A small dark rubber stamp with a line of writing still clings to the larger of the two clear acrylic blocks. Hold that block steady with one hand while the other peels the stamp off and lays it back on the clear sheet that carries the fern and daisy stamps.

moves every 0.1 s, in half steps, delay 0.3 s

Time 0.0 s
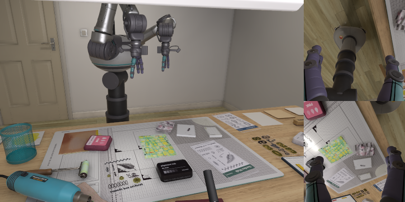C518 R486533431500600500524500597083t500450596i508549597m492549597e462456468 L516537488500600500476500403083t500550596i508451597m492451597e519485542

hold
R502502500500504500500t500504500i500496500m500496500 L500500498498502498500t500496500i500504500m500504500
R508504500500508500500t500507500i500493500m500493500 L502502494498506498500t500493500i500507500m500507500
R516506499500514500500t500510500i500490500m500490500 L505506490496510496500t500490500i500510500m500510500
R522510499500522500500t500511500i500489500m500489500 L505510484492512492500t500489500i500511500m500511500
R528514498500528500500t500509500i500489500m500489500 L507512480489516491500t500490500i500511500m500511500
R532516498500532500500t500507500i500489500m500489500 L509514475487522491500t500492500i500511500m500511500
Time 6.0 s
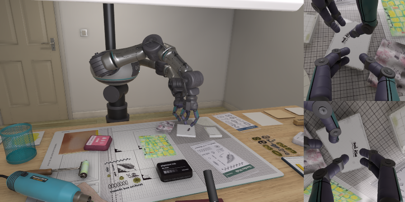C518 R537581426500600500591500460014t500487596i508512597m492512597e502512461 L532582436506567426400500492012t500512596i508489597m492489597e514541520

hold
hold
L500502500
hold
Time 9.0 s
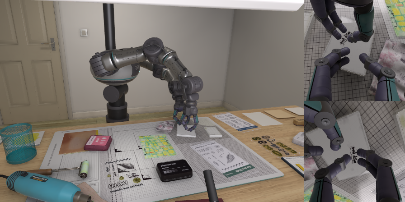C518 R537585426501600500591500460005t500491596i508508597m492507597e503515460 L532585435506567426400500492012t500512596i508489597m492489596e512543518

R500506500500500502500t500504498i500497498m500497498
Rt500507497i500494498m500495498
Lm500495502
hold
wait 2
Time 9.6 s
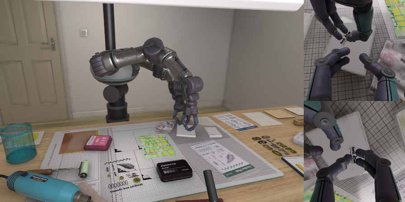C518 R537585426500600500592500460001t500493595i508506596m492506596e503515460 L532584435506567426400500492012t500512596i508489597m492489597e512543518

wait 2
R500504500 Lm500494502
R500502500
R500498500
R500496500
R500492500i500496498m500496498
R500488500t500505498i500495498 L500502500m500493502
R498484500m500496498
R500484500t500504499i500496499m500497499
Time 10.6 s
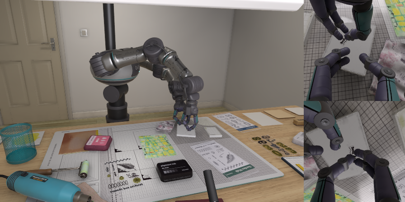C518 R537585426500600500591500460000t500494595i508505597m492505596e503515460 L532584435506567426400500492012t500512596i508489597m492489597e512543518

R500486500t500497502i500502501m500502501 L500504500
R500492500t500500502i500499501m500499502
Rt500499500i500500501m500501500
Rt500505498i500496499m500496499
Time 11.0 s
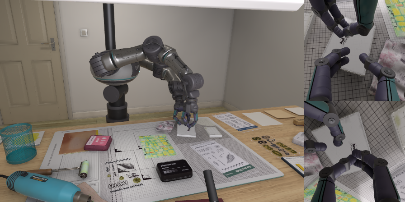C518 R537582426500600500591500460000t500497594i508502595m492502595e503513461 L532584435506567426400500492013t500512596i508489597m492488597e512543518

Rt500506497i500495498m500496498
Rt500501499i500500499m500500499
R500498500t500493501i500507500m500507501
Rt500489502i500510501m500510501
Ri500509501
Rt500494501
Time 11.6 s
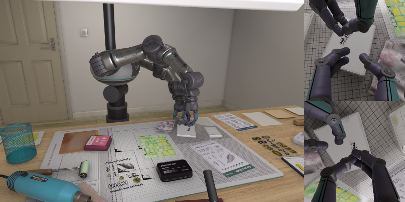C518 R537581426500600500591500460000t500497595i508502596m492503596e502513461 L532584435506567426400500492013t500512596i508489597m492488597e512543518

Ri500503500
hold
hold
hold
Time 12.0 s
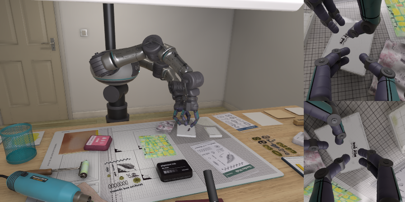C518 R537581426500600500591500460014t500487596i508512597m492512597e502512461 L532584435506567426400500492013t500512596i508489597m492488597e512543518

hold
R500498500
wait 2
R502510498
R502518498
R502520498
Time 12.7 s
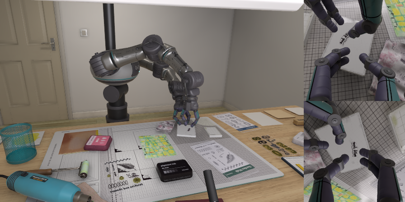C518 R537581426500600500591500460014t500487596i508512597m492512597e502512461 L532584435506567426400500492013t500512596i508489597m492488597e512543518

R500518500
R500516500
R500510500
R500506500
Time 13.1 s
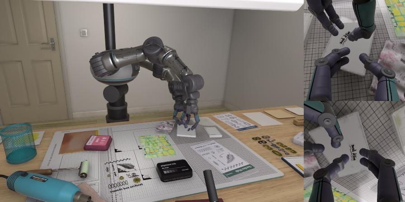C518 R537585426500600500591500460014t500487596i508512597m492512597e503515460 L532584435506567426400500492013t500512596i508489597m492488597e512543518

hold
Lm500495502
Rm500501500
Rt500502500i500499500m500499500
Rt500505500i500495500m500495500
hold
Rt500505500
Rt500505500i500495500m500495500
Rt500505500i500495500m500495500
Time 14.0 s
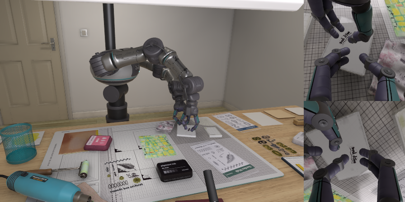C518 R537585426500600500591500460011t500488596i508511597m492510597e503515460 L532584435506567426400500492013t500512596i508489597m492488597e512543518

Rt500505500i500499500m500495500 Lm500496501
Rt500503498i500498499m500498499
Rt500508496i500495497m500495497
Ri500494497
Rt500508497i500494498m500494498
Rm500495498
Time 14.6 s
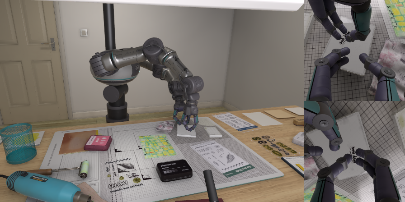C518 R537585426500600500591500460003t500492596i508507597m492506597e503515460 L532584435506567426400500492013t500512596i508489597m492488597e512543518

Lm500496502
hold
hold
hold
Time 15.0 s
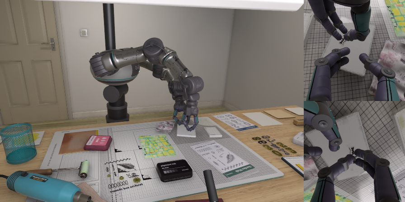C518 R537585426500600500591500460000t500494595i508506596m492505596e503515460 L532584435506567426400500492013t500512596i508489597m492488597e512543518

hold
R500502500
R500500500
hold
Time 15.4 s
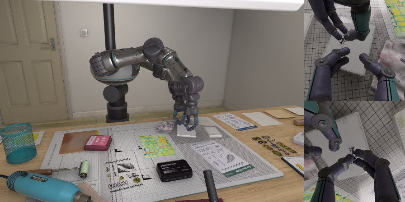C518 R537585426500600500592500460000t500494595i508506596m492505596e503515460 L532584435506567426400500492013t500512596i508489597m492488597e512543518

R498498500t500507497i500494498m500495498
R500496500t500508496i500493497m500494498
R500494500t500509496m500493497
R500492498t500510495i500492496m500492496
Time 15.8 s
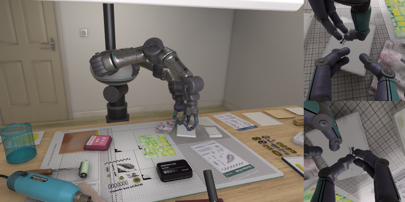C518 R537585426500600500591500460000t500494595i508505596m492505596e503515460 L532584435506567426400500492013t500512596i508489597m492488597e512543518

R500492498t500510494i500491496
R500492500m500492496
R500490500
R500488500
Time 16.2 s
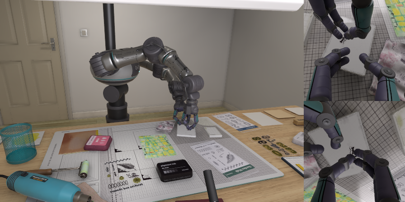C518 R537584426500600500591500460000t500494596i508505596m492504596e503514460 L532584435506567426400500492013t500512596i508489597m492488597e512543518

R500488500
R500490500
R500492500
hold
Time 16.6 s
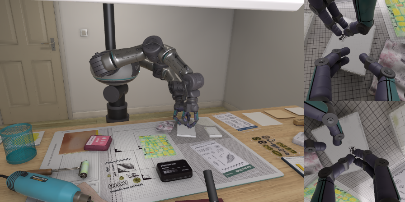C518 R537582426500600500591500460000t500494595i508505597m492504596e503513460 L532584435506567426400500492013t500512596i508489597m492488597e512543518

R500500500
hold
R498498498 L498502502
R489490491500504500500t500509496i500493497m500493497 L498490504
R479482481500508500500t500508496 L498478508t500502500i500498500m500494501
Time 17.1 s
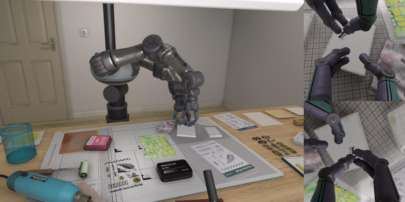C518 R537581426500600500591500460000t500494595i508505597m492504596e502512460 L532584435506567426400500492013t500512596i508489597m492488597e512543518

R464472464500514500500m500494497 L499466516t500505500i500495500m500495499
R447468447498520498500i500494497 L498462526t500508500i500491500m500495499
R436478432498524498500t500507496 L498464534t500511500i500489500m500493499
R429490422500526500500e483488455 L496468536t500510500i500490500m500493499
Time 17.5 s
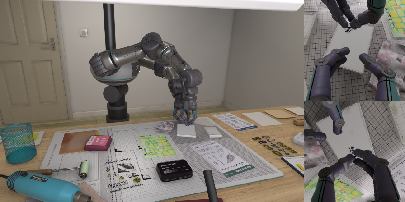C518 R533577421500600500589500454000t500494595i508505597m492504596e501509459 L532580437506567426400500492017t500514596i508487597m492483598e516540521

R427498416500526500500m500495498e483498447 L496474528500502500500
R425500416498526500500t500507497e481500443 L497482520
R427500416498526500500e476504439 L499490512
R427500416500526500500e472508436
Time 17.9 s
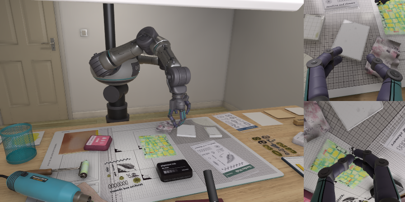C518 R518574405501600500579499439000t500494595i508505596m492504596e497505450 L531574444506567426400500492037t500525596i508476597m492476597e521532529

R427500416500526500500e468514436
R427498416498526500500e464518436
R427500416498526500500e460524436
R427502416498526498500e454530433
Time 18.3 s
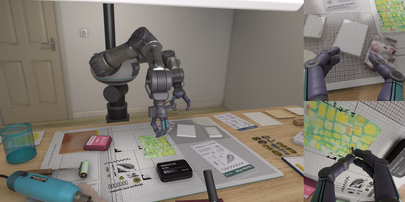C518 R502574387501600499566499424000t500494596i508505596m492504596e491507436 L531572445506567426400500492040t500526596i508475597m492475597e522531531

R427508416498526498500e448540435
R429514420500526500500e442556435
R440526431500524500500
R451534445498520500500
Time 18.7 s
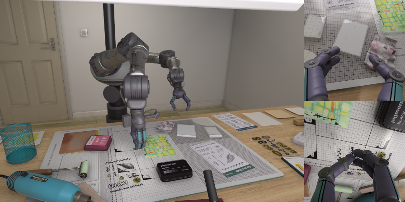C518 R487575369501600498550498413000t500494596i508505596m492504596e481513422 L531572445506567426400500492040t500526596i508475597m492475597e522531531

R466528460498514500500
R479518475498508500500
R489510489500504498500
hold
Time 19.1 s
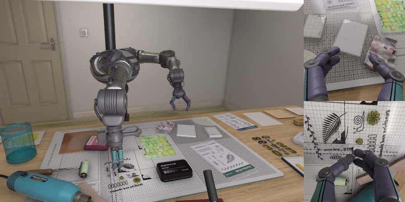C518 R476581357500600498536498407000t500494596i508505596m492504596e468527412 L531572445506567426400500492040t500526596i508475597m492475597e522531531

R500500500500500500500
hold
R502500500
R504506500498500500500
